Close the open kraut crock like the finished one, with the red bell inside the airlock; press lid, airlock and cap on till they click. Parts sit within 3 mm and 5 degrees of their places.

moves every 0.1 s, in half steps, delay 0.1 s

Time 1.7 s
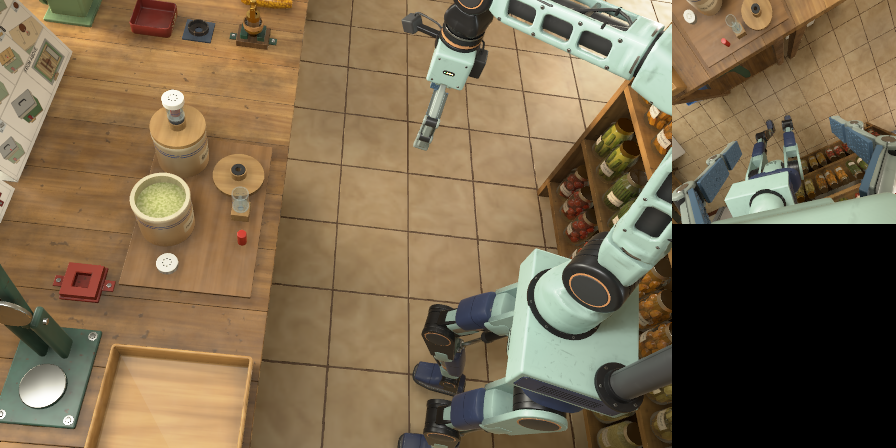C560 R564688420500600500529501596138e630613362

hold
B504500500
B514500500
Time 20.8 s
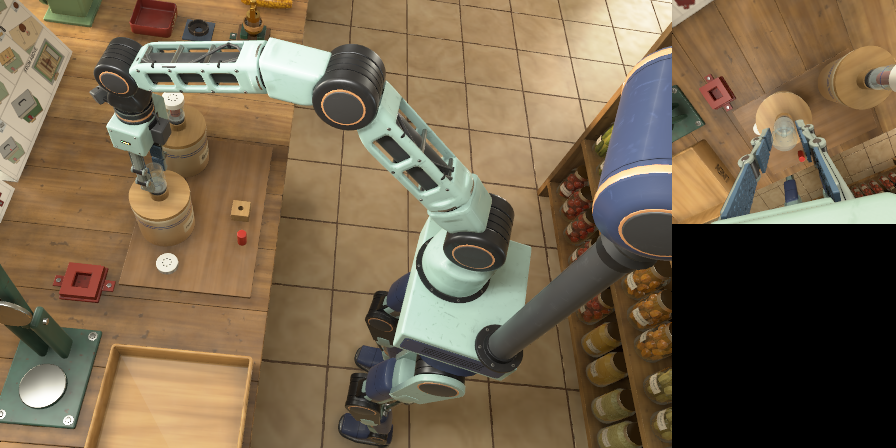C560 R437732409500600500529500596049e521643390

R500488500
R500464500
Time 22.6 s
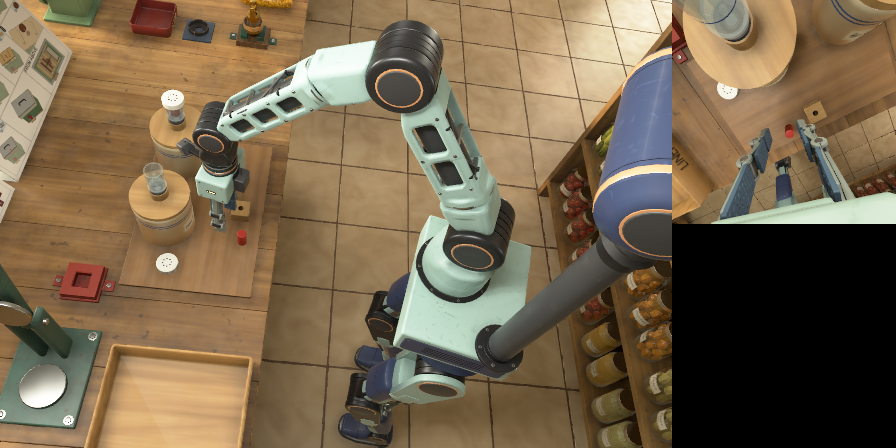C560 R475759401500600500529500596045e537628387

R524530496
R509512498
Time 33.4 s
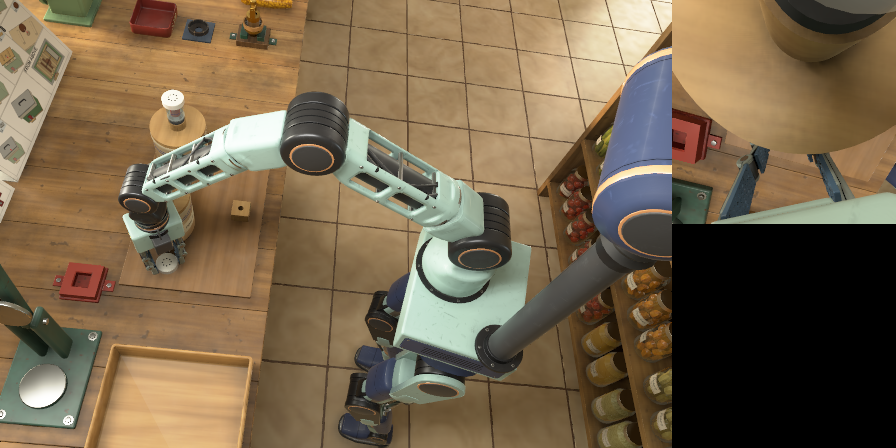C560 R441775384500600500588500547045e512651377

R502406500
R502398499
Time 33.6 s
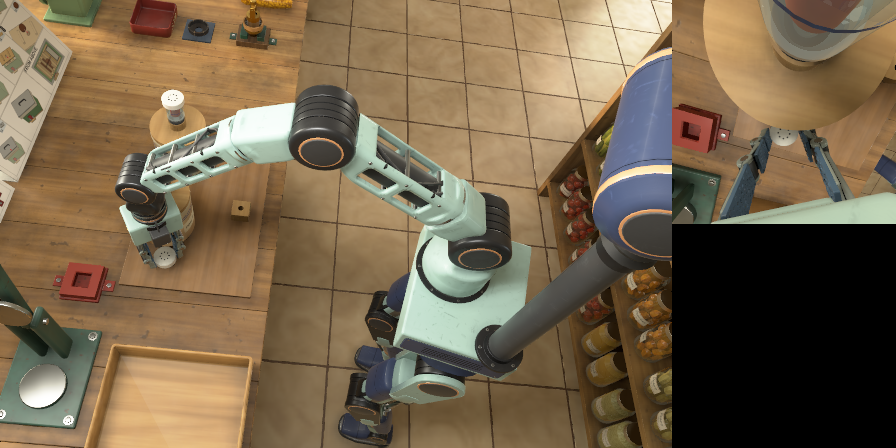C560 R441765384500600500588500548045e516646376

R500396498e534460502
R500396500
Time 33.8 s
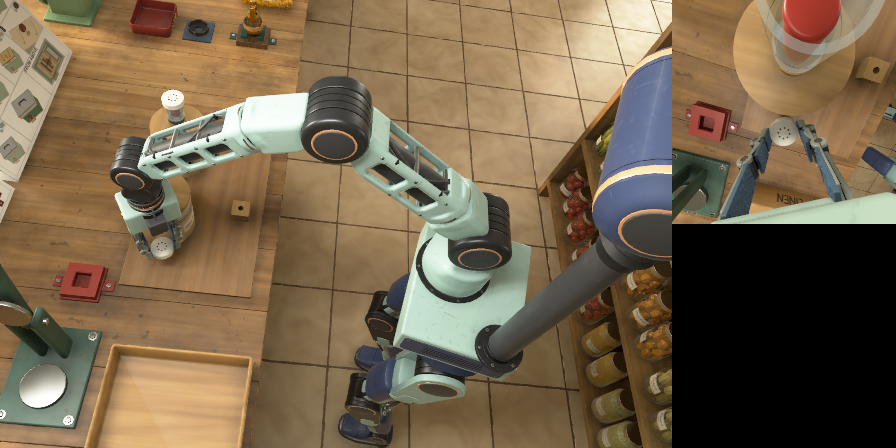C560 R441754383500600500588500548045e520641376

R501398504
R500400510
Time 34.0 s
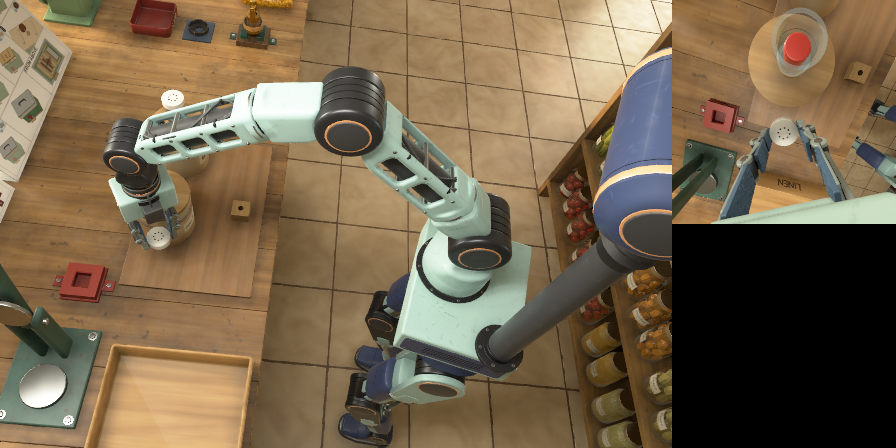C560 R441743383500600500588500548045e523638377

R497402522
R494420542
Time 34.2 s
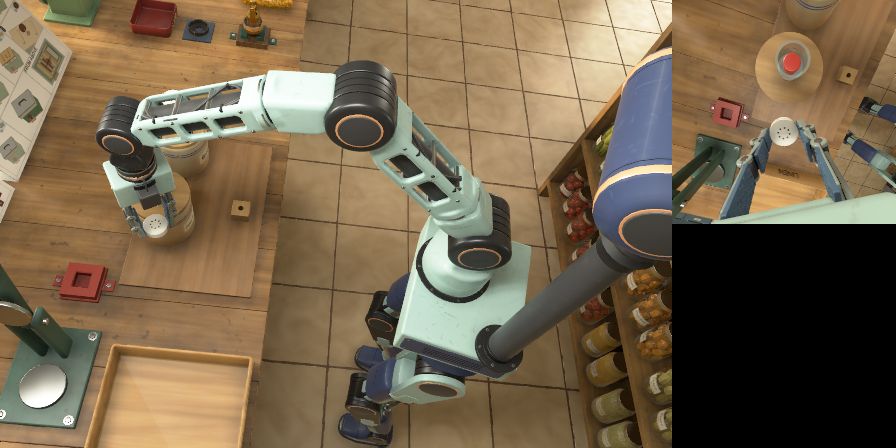C560 R441731385500600500588500548045e525636377

R491438562500500500500
R489470578
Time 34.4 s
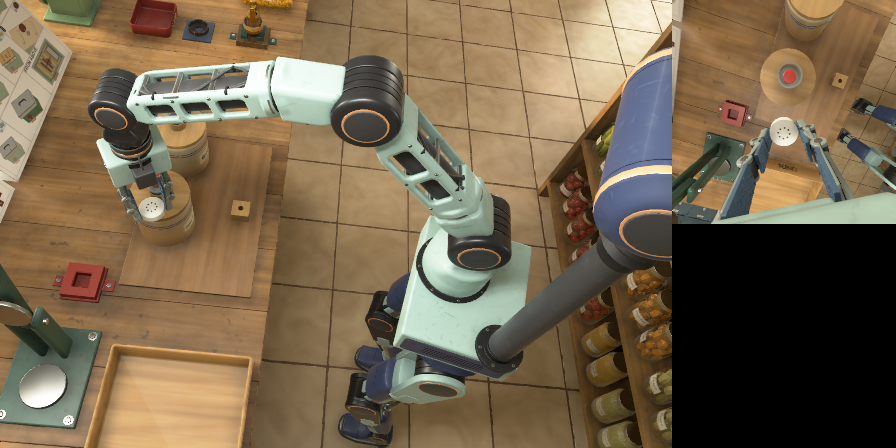C560 R440723390500600500588500548045e526636379

R486492587
R487506575
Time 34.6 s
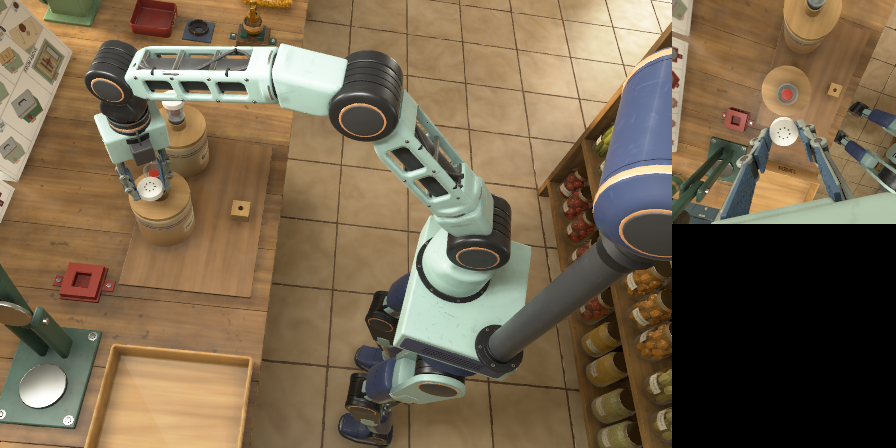C560 R439720399500600500588500548045e524638383

R493510554
R497506528
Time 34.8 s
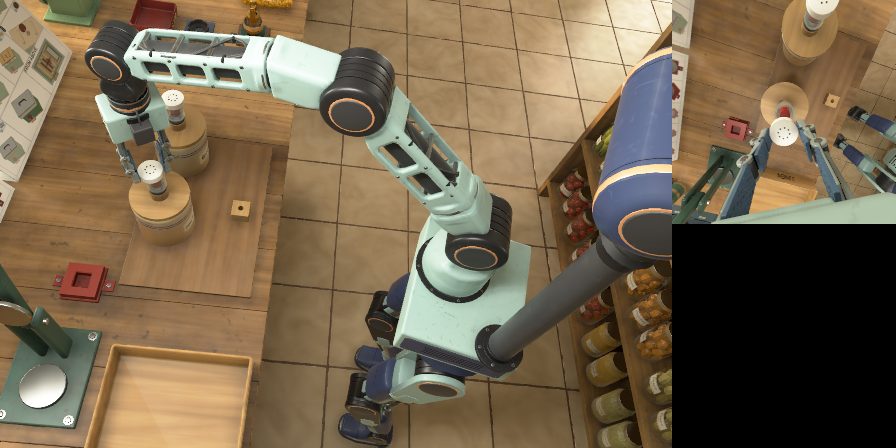C560 R437721407500600499588500548045e522641386

R498502508
hold
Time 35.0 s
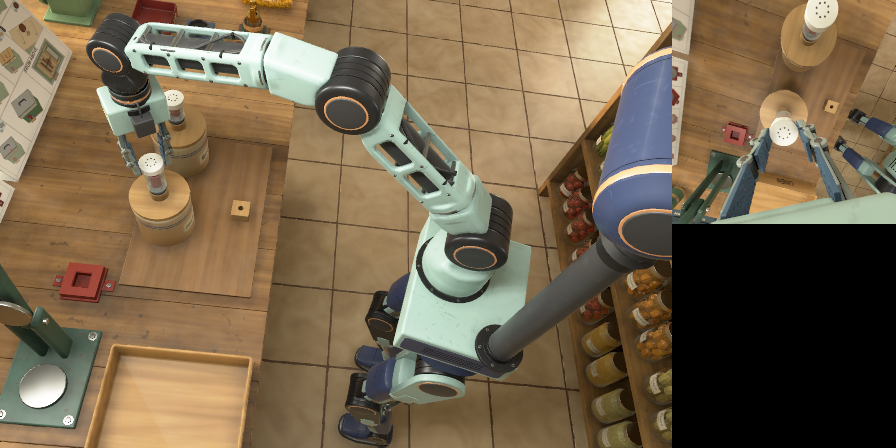C560 R437721409500600500588500548045e522641387

hold
R500512500
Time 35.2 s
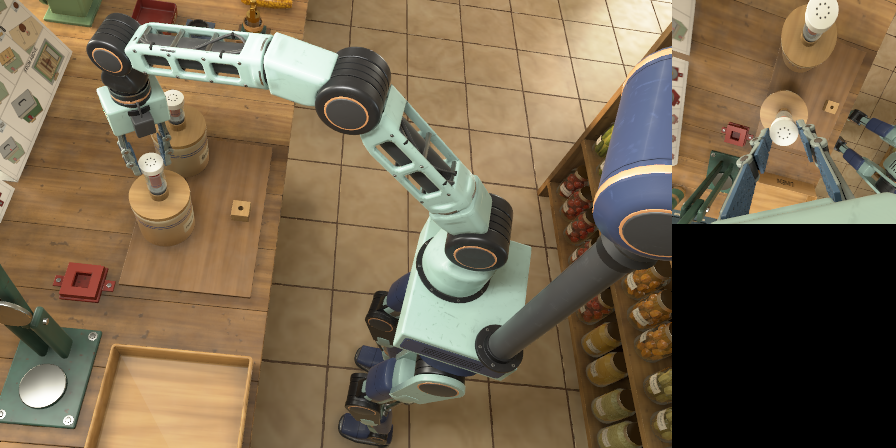C560 R437722409500600500588500548045e522641386

R500524500
R500530500
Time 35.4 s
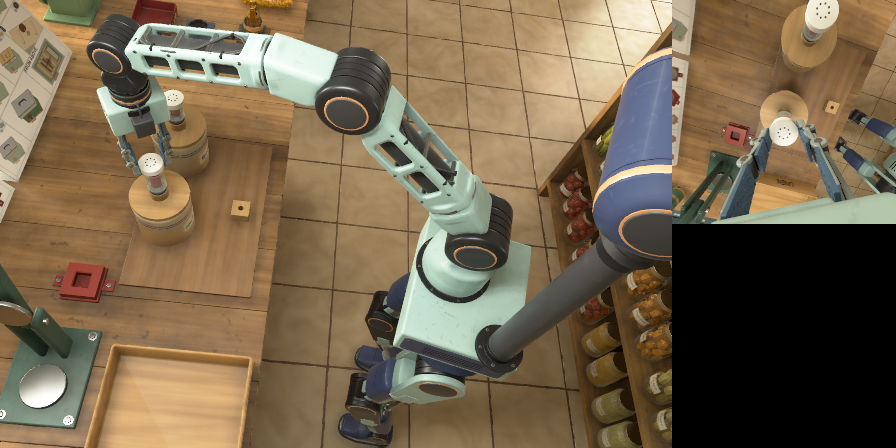C560 R437723409500600500588500548045e522641387

R500530500
R500526500
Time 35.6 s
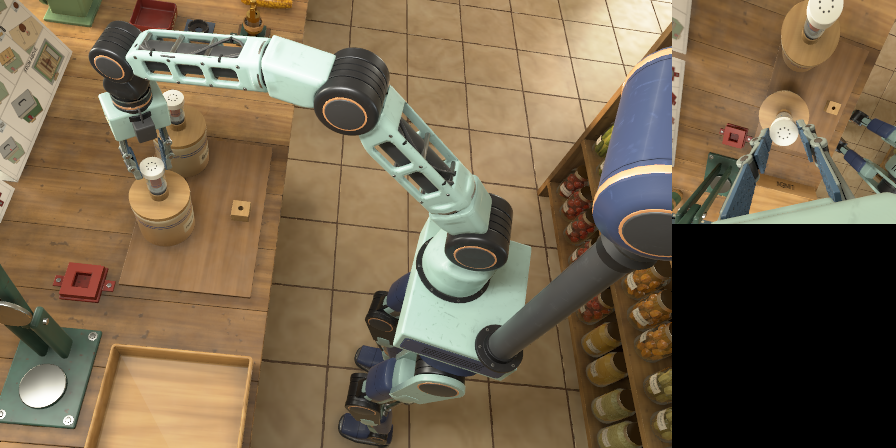C560 R437726409500600500588500548045e521642387

R500524500
R500526500
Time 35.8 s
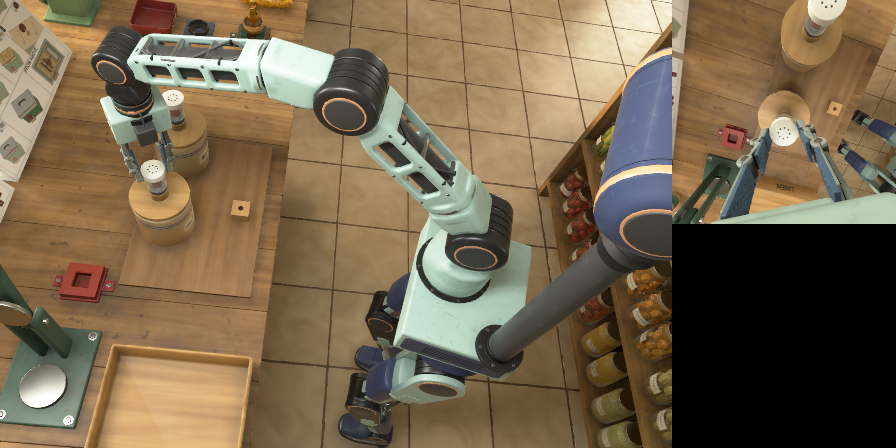C560 R437727409500600500588500548045e521642387

hold
hold
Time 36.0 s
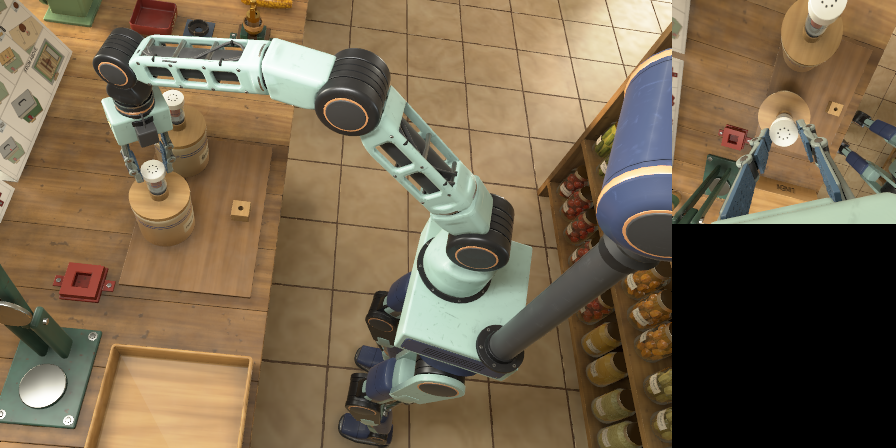C560 R437728409499600500588501548045e521641387

hold
R500512500
R500504500
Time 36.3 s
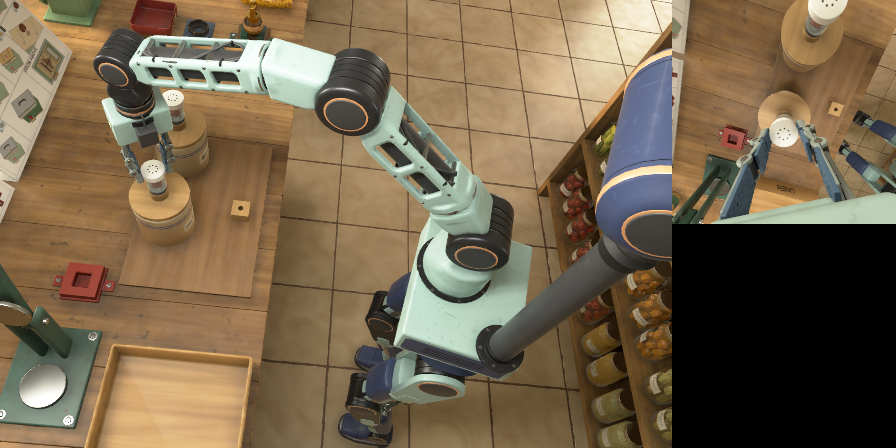C560 R437728409499600500588501548045e521641387

R500500500
R500494500
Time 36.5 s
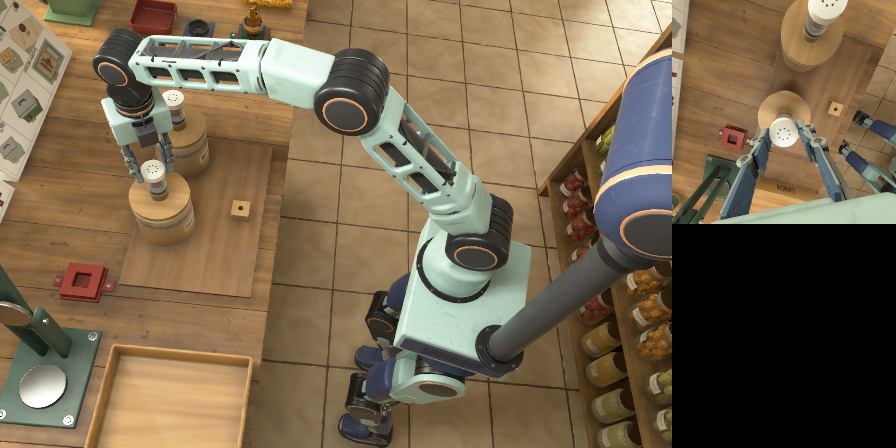C560 R437728409500600500588500548045e521641387

hold
hold
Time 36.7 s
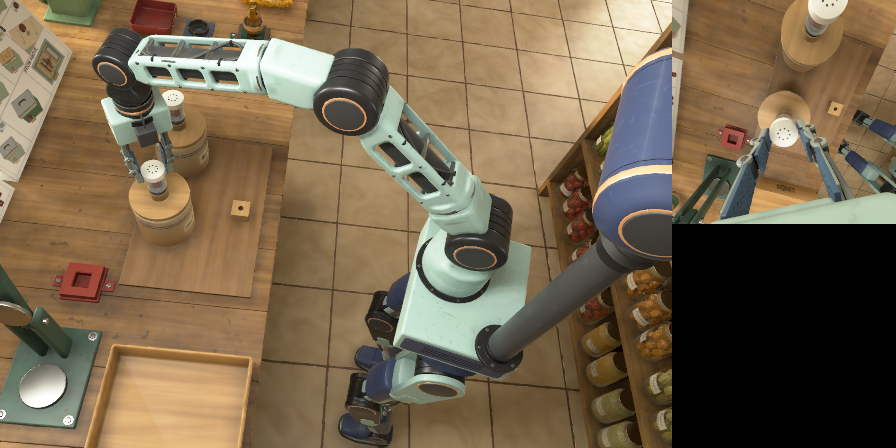C560 R437728409500600500588500548045e521641387

R500494500500500500519
hold
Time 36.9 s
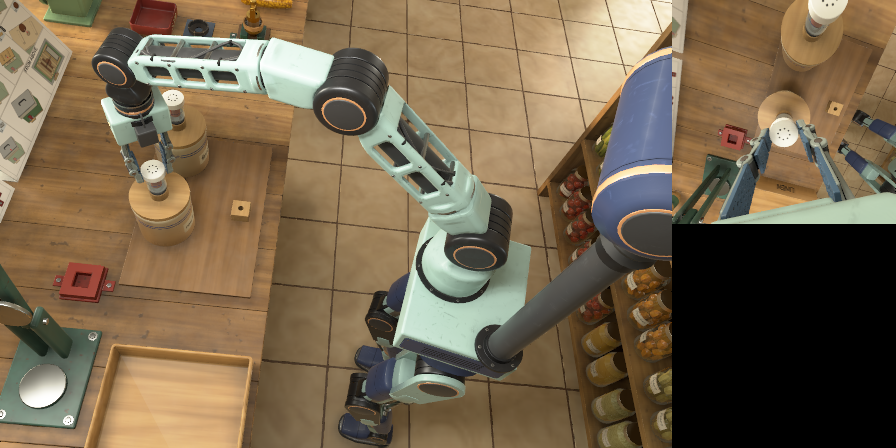C560 R437728409500600500588500548045e521641387

hold
hold
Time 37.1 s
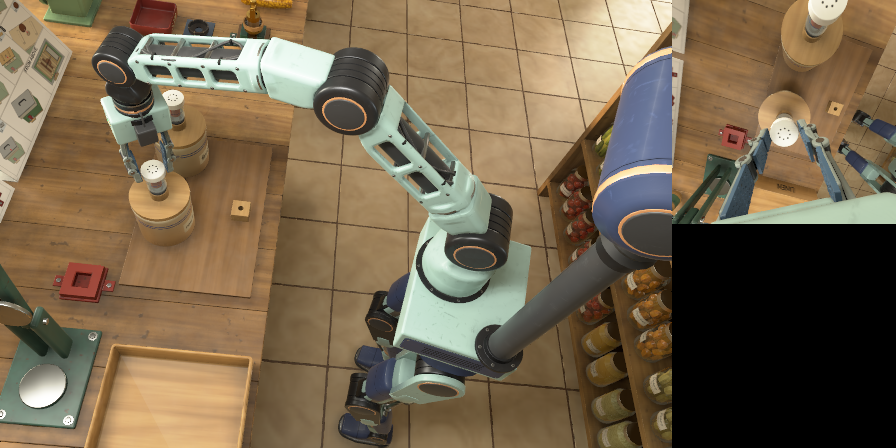C560 R437727409499600500588501548059e521641387

hold
hold
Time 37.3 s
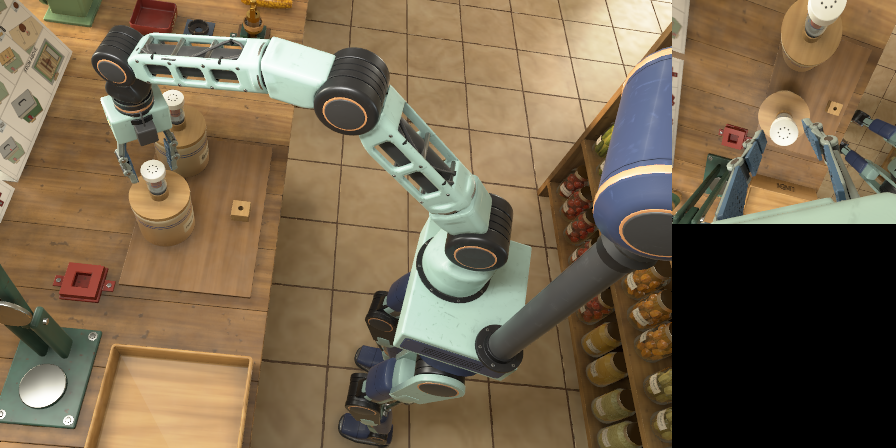C560 R437727409500600500588500548064e521641387

R500496500
R500478500
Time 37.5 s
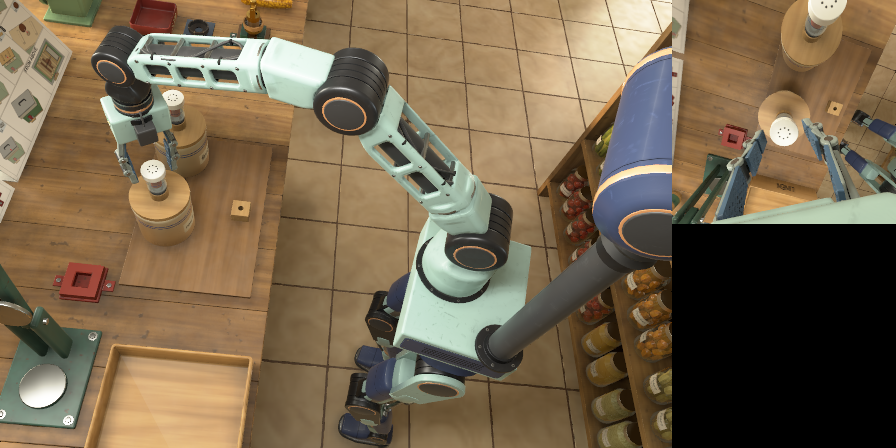C560 R437727409500600500588500548064e521641387

R502460499
R509450496
